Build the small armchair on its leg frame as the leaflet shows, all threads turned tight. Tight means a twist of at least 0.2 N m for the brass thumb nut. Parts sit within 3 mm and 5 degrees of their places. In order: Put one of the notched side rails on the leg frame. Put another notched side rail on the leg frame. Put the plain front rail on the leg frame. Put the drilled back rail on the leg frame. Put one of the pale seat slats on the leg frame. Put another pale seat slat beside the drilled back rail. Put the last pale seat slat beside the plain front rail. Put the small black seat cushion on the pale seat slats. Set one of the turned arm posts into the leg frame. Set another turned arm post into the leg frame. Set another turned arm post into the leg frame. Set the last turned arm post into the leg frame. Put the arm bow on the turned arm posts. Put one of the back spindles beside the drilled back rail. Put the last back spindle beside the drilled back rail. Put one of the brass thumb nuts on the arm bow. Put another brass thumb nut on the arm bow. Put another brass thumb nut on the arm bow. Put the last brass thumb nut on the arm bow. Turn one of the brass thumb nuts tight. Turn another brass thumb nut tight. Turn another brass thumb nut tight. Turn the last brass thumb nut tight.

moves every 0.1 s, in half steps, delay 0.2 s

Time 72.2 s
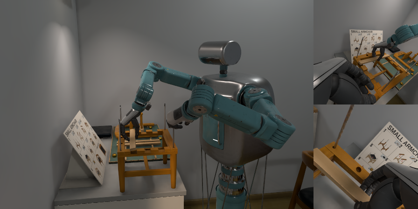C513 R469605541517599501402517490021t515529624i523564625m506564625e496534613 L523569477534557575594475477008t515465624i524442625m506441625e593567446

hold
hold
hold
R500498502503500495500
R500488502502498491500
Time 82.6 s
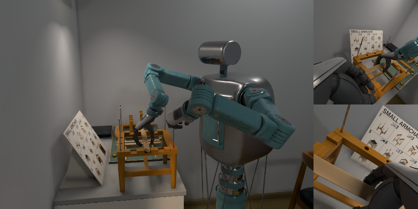C513 R485613543515598489401516506041t515519624i524575625m507575625e495536615 L523569477534557575594475477008t515465624i524442625m506441625e593567446

R502486500505490538500e504506481
R506488499505490538500e501512477
R508490498504492536500e505508470
R508490498504492536500e511502467
R508492498506490535500e517498461
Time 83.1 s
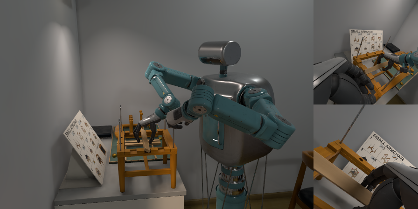C513 R484610543482598494402482497041t515519624i524575625m507575625e497535609 L523569477534557575594475477008t515465624i524442625m506441625e593567446

R508492498505492530500
hold
hold
hold
hold
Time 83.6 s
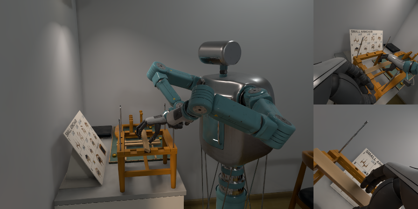C513 R485607542458590495410457490041t515519624i524575625m507575625e500534601 L523569477534557575594475477008t515465624i524442625m506441625e593567446

hold
hold
hold
R500502500
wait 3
R500498500
Rt500504500i500497500m500498500
R500498500t500506500i500495500m500495500
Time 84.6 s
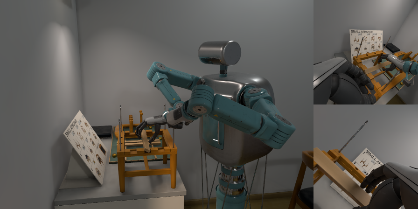C513 R485607542458591495410458490041t515519624i524575625m507575625e500534601 L523569477534557575594475477008t515465624i524442625m506441625e593567446

Rt500506500i500495500
Rt500505500i500495500m500495500
Rt500504500i500495500m500495500
Rt500504500i500495500m500495500
Rt500504500i500495500m500495500
